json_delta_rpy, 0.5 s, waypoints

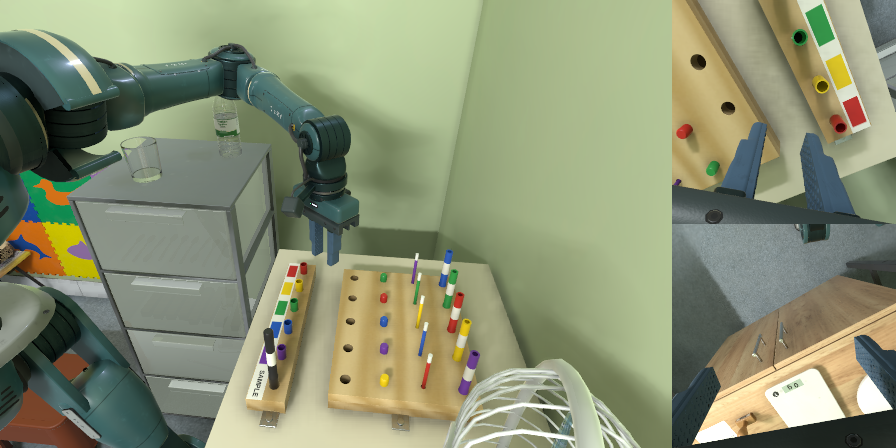R 306 -295 312, 0 0 -100, 0 100 0, 110. L 352 389 74, 0 -1 -100, -92 40 0, 30. Base. Camera 568 -106 483, -31 78 -54, 93 38 2

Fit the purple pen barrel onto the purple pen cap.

{"right": {"position": {"x": 0.0, "y": -0.1, "z": 0.1}}, "left": {"position": {"x": 175.9, "y": -82.3, "z": 37.8}, "rotation": {"roll": 0.1, "pitch": -0.1, "yaw": 0.0}}, "base": {"forward": 0.0, "left": -0.2, "turn_left": 0.0}}
